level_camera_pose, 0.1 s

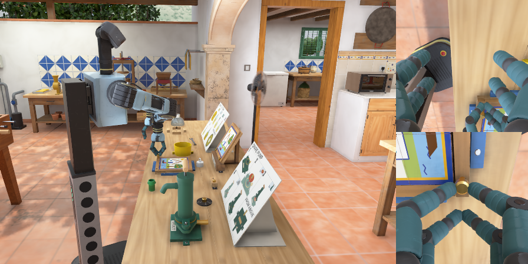R -239 654 1730, 0 100 0, -100 0 -7, 11, tips 19 -13 131, 19 14 130, -19 6 130, -19 -6 130. L -301 594 1879, 0 100 0, 100 0 6, 69, tips 18 42 131, 19 -43 132, -19 -43 131, -19 42 131. Base. Camera 706, 0 29 96, 100 -1 0
R440663682500600500400500493011t500500500i500500500m500500500r500500500 L425649720500600500600500506069t500500500i500500500m500500500r500500500 B500500500

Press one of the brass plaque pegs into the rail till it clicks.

R440665682500600500400500493000t500507497i500488496m500492496r500508496
